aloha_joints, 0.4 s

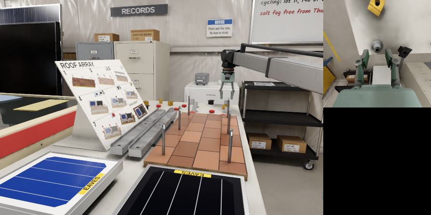R joints -27 97 255 264 0 -97 27, 919 435 935, 0 0 -100, 0 100 0, 44. Torso joints 557. Base. Camera -409 461 1157, 94 26 -22, 26 -96 0
[-0.464, 1.688, 0.255, 0.264, 0.001, -1.688, 0.465, 0.46, 0.557, 0.000, 0.000, 0.000]

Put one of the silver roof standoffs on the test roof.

[-0.464, 1.664, 0.254, 0.262, 0.001, -1.664, 0.465, 0.46, 0.557, 0.000, 0.000, 0.000]
